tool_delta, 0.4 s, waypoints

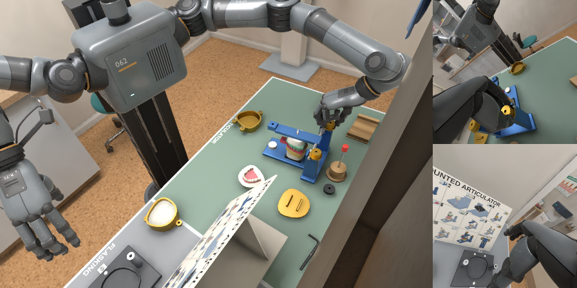R -358 456 249, 0 100 1, 49 1 -87, 96, tips 17 -13 122, 29 106 123, 6 107 125, -18 107 121. L 252 624 601, -6 100 -3, 96 5 -26, 19, tips 17 -27 124, 25 -61 125, 6 -64 125, -14 -43 56. Base. Camera 766, -10 75 66, 99 14 0

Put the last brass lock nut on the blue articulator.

R501500500500500500500t500500500 L500500501498498448513t500508499i501488499m500492499r500501503
